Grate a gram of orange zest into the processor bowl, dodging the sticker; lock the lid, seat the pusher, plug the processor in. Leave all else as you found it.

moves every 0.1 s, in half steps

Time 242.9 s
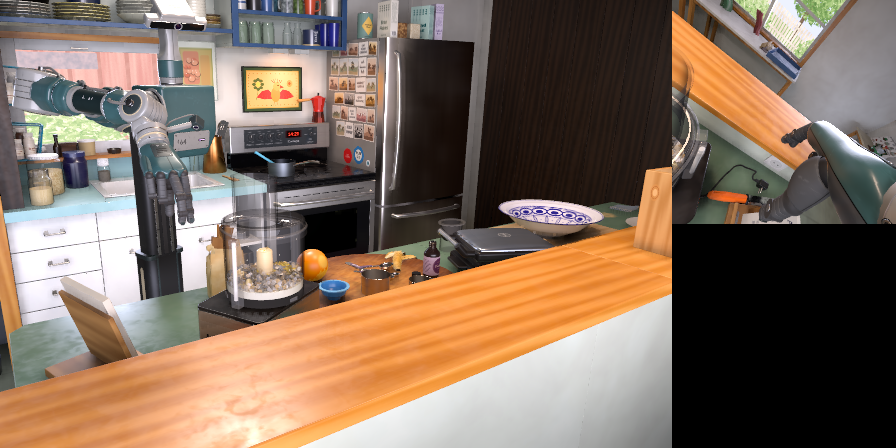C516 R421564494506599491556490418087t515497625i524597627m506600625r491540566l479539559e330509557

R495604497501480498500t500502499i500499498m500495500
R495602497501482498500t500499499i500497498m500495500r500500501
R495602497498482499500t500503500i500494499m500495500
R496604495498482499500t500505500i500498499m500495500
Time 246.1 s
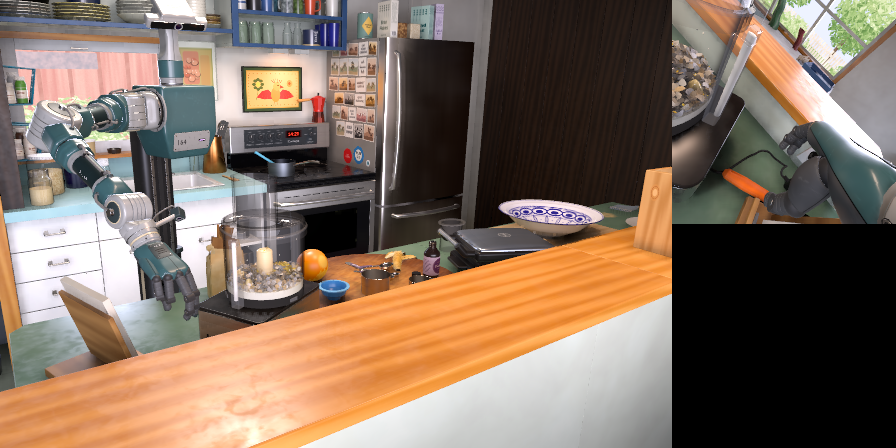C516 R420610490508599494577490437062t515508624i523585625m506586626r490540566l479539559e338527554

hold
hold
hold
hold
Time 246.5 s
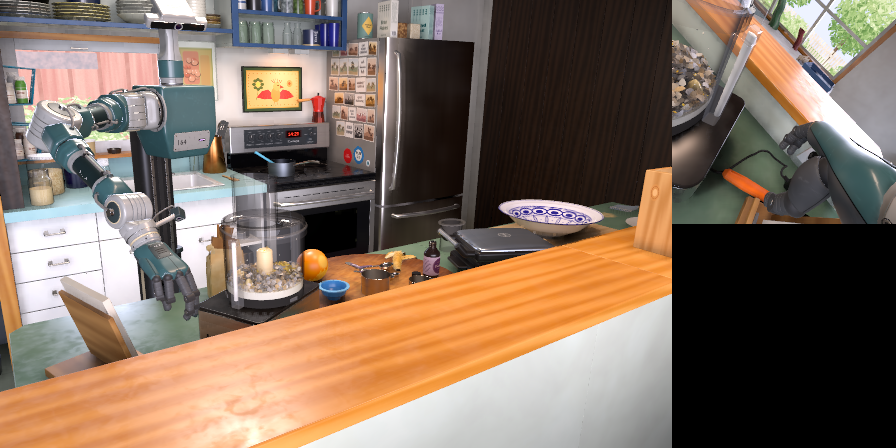C516 R420610490508599494577490437062t515508624i523585625m506586626r490540566l479539559e338527554

hold
hold
hold
hold
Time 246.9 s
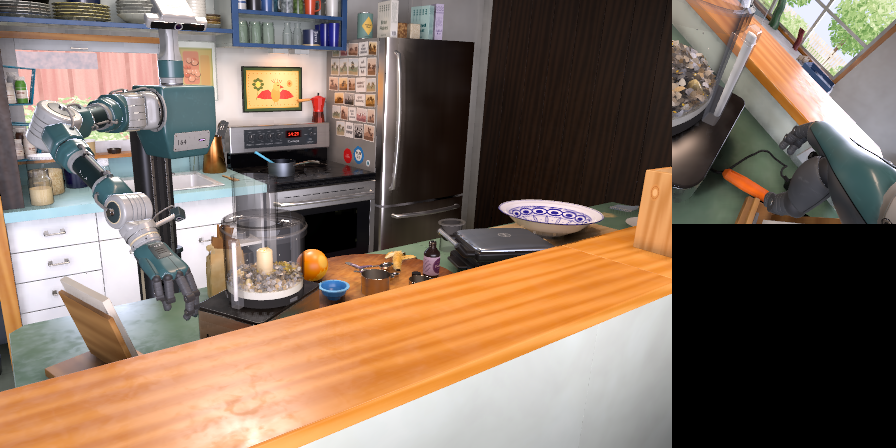C516 R420610490508599494577490437062t515508624i523585625m506586626r490540566l479539559e338527554

R501502506t500501500m500499500
R503534502502500504500t500502500
R506568499506500506500t500507500i500497500m500496499r500500499l500500499
R507586497506500509500t500502500i500498500m500498500r500500501l500499500
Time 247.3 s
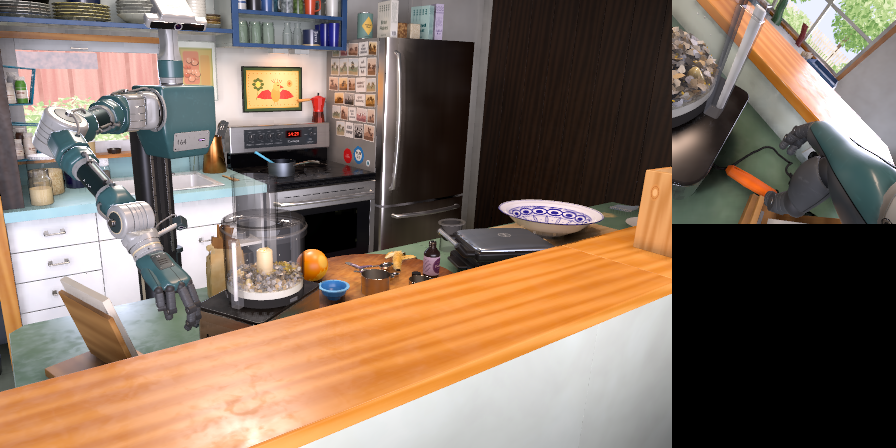C516 R420617490506600496577493437059t515511624i523585625m506584625r490540566l479539559e343532554

R508584496504498508500t500505500i500495500m500495500r500500501
R507576500503498507500t500504500i500495500m500495500l500500501
R503566502502500504500i500495500m500495500
R501550503t500504500i500495500m500496500
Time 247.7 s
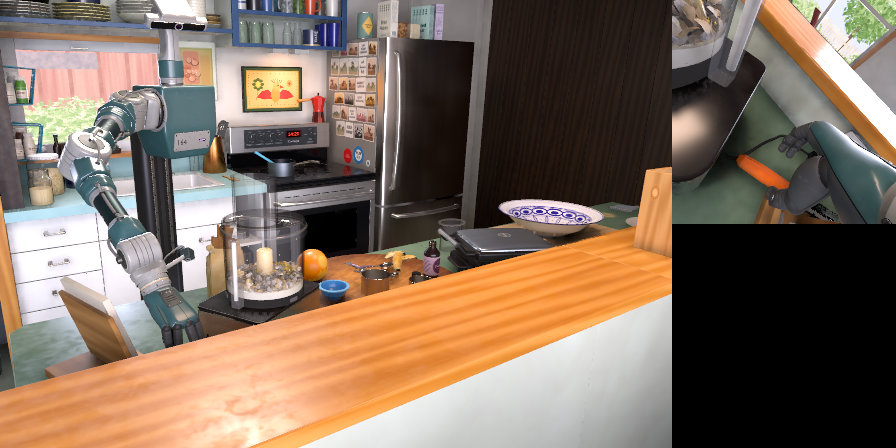C516 R422633489501600500578499438049t515515624i523580625m506579625r490540567l478539560e353546556

R499540504t500505500i500497500r500500499l501500499
R499534504499500502500t501513498i500494499m500494498r500500497l501500497
R501530506t499500500i500499500m500499500r500500499l501500500
R499516504t499497500l500500501
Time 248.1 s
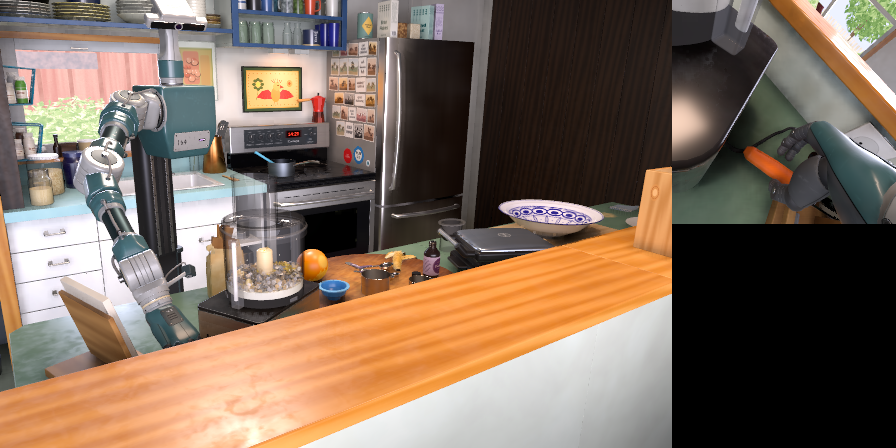C516 R422643488500600500578500438035t516524624i523574625m506574624r490540565l479539558e358555560

Rr500500501
R498496506
Rt500502500i500497500m500497500
Rt500505500i500495500m500495500
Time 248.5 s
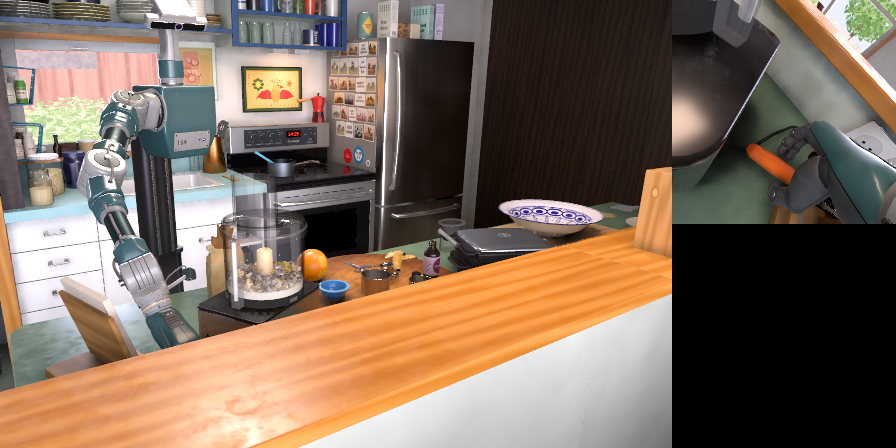C516 R422645488500600500578500438041t515519624i523575625m506575625r490540566l479539560e359556560

Ri500495500m500495500
Rt500504500i500495500m500495500
Rt500504500i500495500m500495500
Ri500495500m500495500
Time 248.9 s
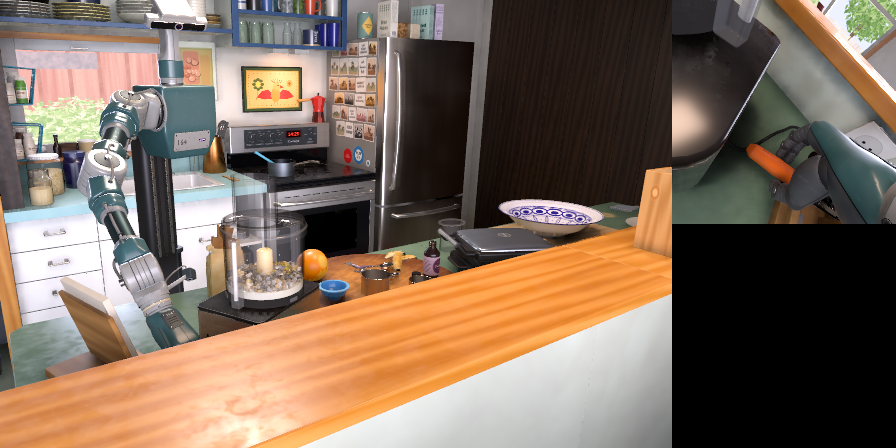C516 R422645488500600500578500438028t515525624i523568625m506568625r490540566l479539560e359556560

Rt500504500i500495500m500495500
Rt500504500i500495500m500495500
Rt500499500i500499500m500495500
Rt501509498i500496498m500496498r500500499l500500499
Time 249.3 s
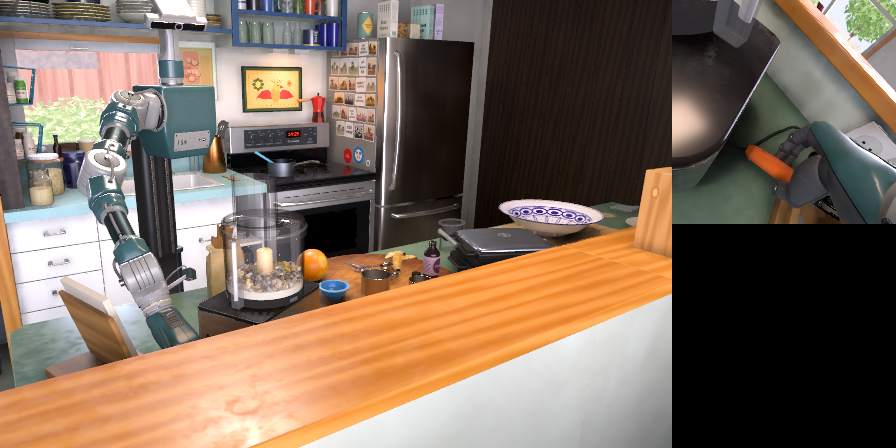C516 R422645488500600500578500438023t515525625i524564626m506563626r490540566l479539560e359556560

Rt502519494i499492497m500493496r500500497l500500497
Rt503527491i498488496m499490495l501500497
Rm499490495r500500497
Rt501517494i499489497m499490496r500500497l501501498
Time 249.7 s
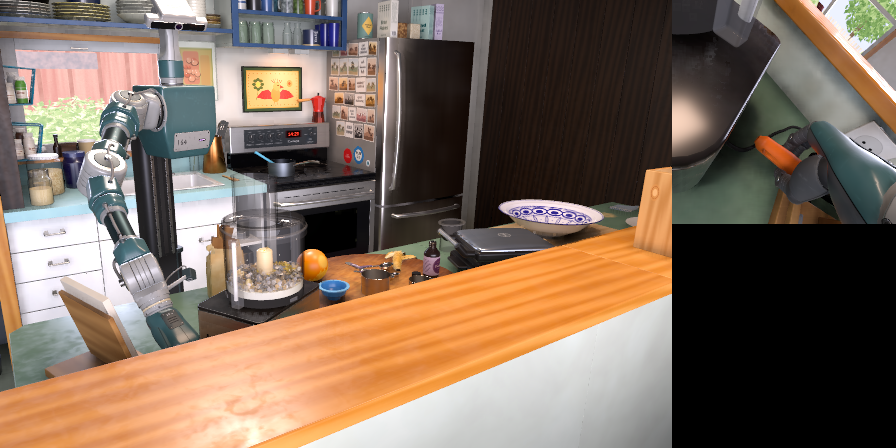C516 R422645488500600500578500438000t516542620i522557623m506556622r490540562l479539557e359556560

Rt500509497i499491497m500493497r500500497l501501498
Ri499491497l500500498
Rt500511496m500494498r500501497l500500498
R498494506t500512496i499493498l500500498
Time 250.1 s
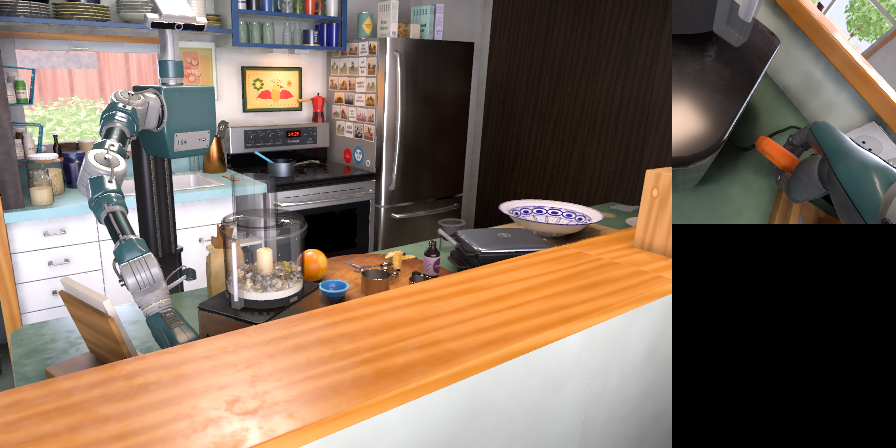C516 R422645488500600500578500438000t516541621i523553623m506553622r490541559l479540554e359556560

R498492506t500513495i499493498m500495498r500501498l500501498
Rt500513495i499492498m500494498r499501498
Rl500501499
Ri498491497r499501499l500501499
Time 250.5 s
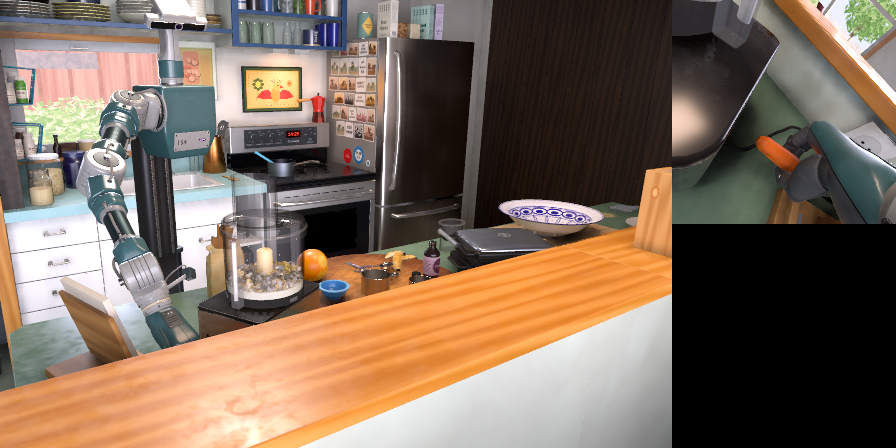C516 R421644488500600500578500438000t516542621i523553624m506551622r490542556l478541552e359555560

Rt500514495m499495498
hold
Ri499491497m500495498
Ri499490496m500494497
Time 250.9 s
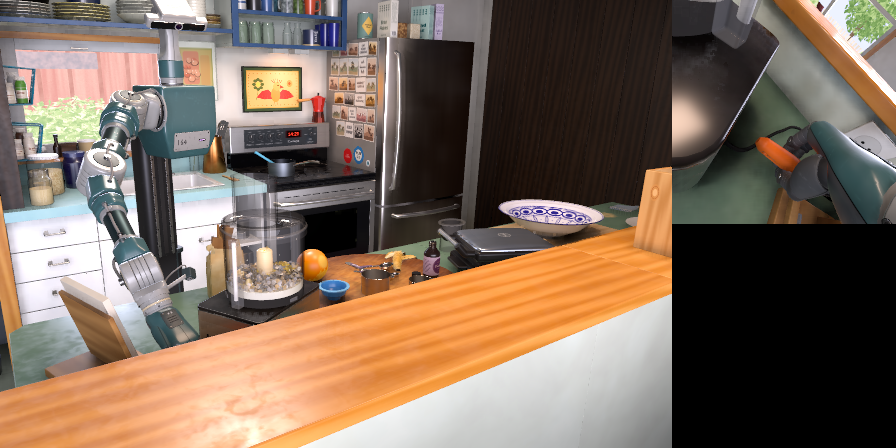C516 R422644488500600500578500438000t515542621i522553624m505550622r489543556l478541551e359555560

Rt501515494
R500482507t501515494
R500464507i498492497m500494497e487468487
R497452505
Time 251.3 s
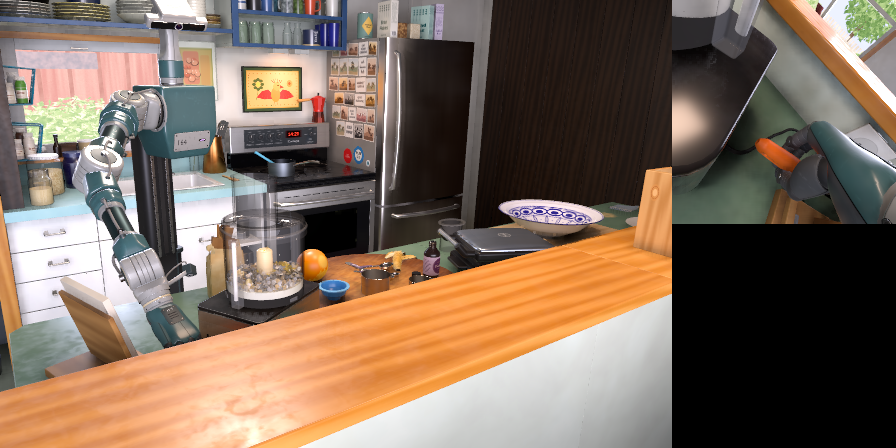C516 R422641488500600500578500438000t515543622i524552624m505550622r489543556l478541551e357552558

R497450508
R501442506t501514495i497491497
R506432502
R508422498m499493497
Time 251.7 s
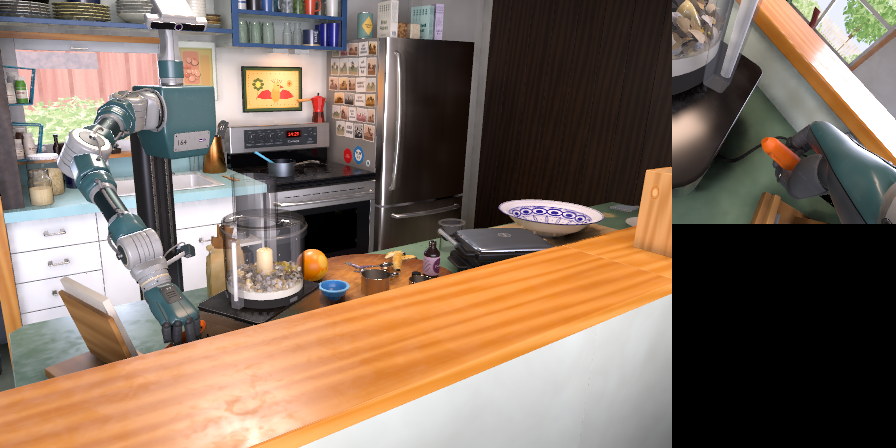C516 R422631488500600500578500438000t515543622i523551624m506550622r489543556l478541551e352542555

R507416500t501514494i498490496
R503410502t501514494e483450493
R499406504m500493496e479448496
R498404506t503518492e478452497
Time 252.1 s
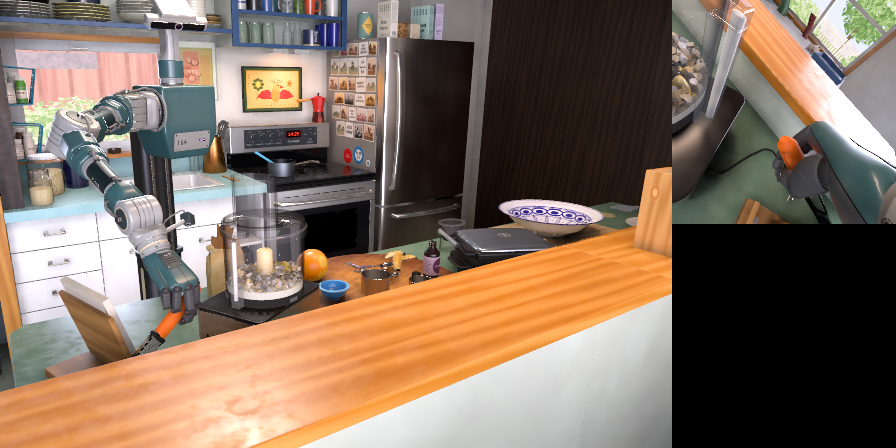C516 R423610487500600499578499437000t514544622i523550624m505549623r489543556l478541551e347530554

R497406508e481456497
R498404506m499492496
R498404506
R500404507m500492496
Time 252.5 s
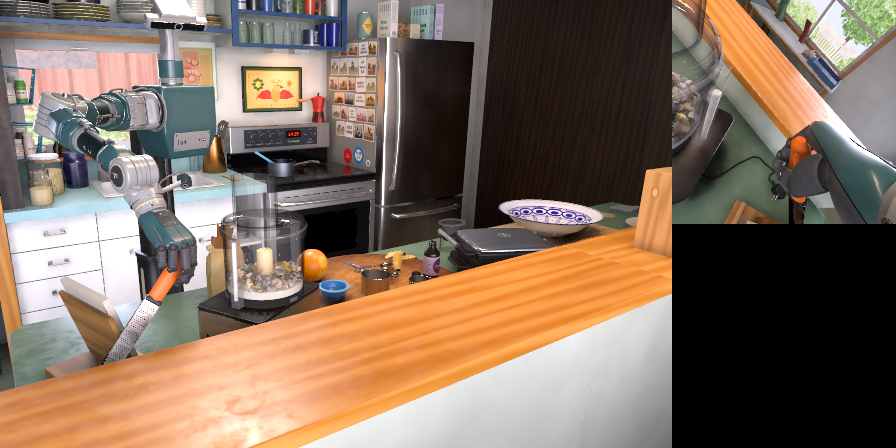C516 R423590487500600500578500437000t515545622i523550624m504549623r489543556l478541551e342521554

R498406506
R499434504
R499470504i497490496m499492496
hold
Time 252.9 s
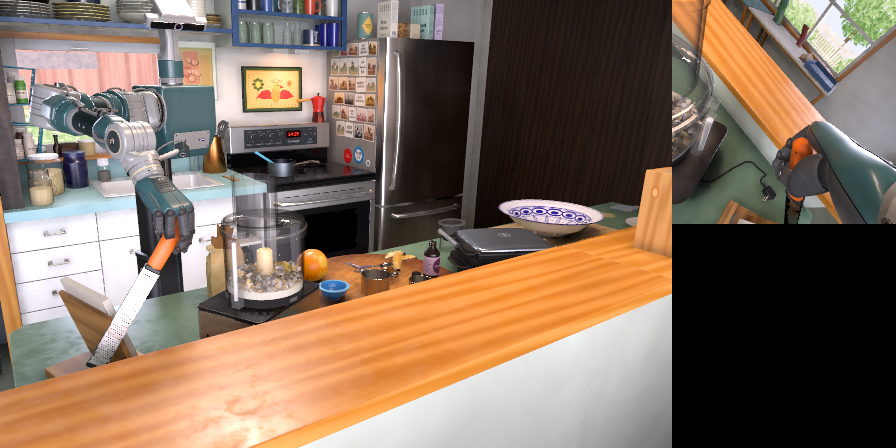C516 R423576487500600500578500437000t516545622i523551625m506549623r489543556l478541551e340516554

hold
Rt503517492
hold
hold
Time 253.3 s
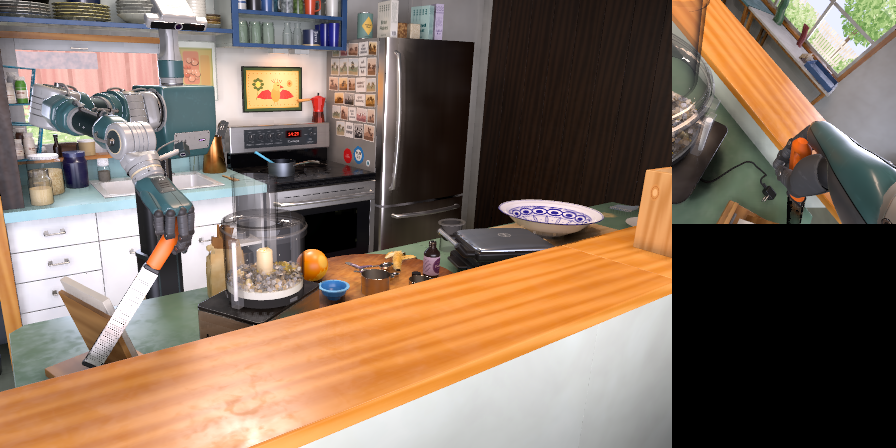C516 R423577487500600500578500437000t515545622i522551625m505549623r489543556l478541551e339516554

R499500504
hold
R499500504
hold
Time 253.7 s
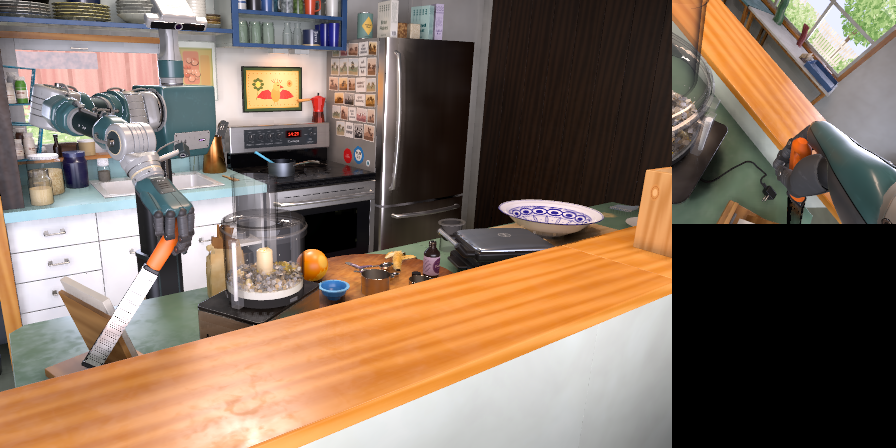C516 R423577487500600500578500437000t515545622i522551625m505549623r489543556l478541551e340517554

hold
hold
hold
hold
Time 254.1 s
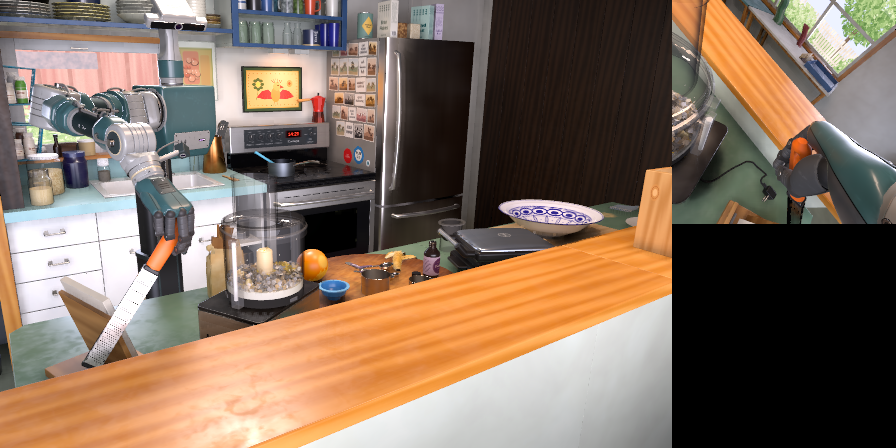C516 R423577487500600500578500437000t515545622i522551625m505549623r489543556l478541551e340517554

hold
hold
hold
hold
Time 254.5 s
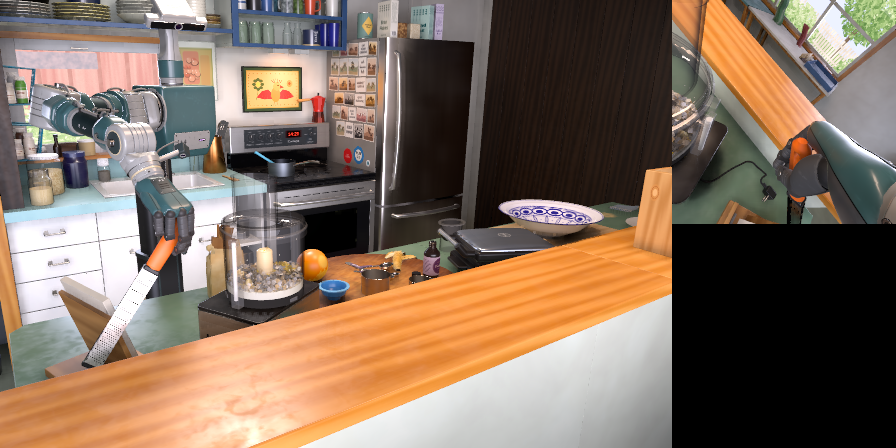C516 R423577487500600500578500437000t515545622i522551625m505549623r489543556l478541551e340517554

hold
hold
hold
hold
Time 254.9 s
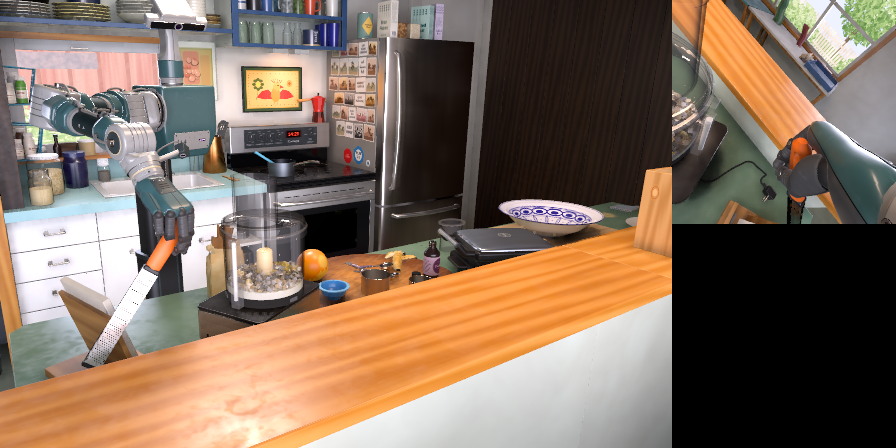C516 R423577487500600500578500437000t515545622i522551625m505549623r489543556l478541551e340517554

hold
hold
hold
hold
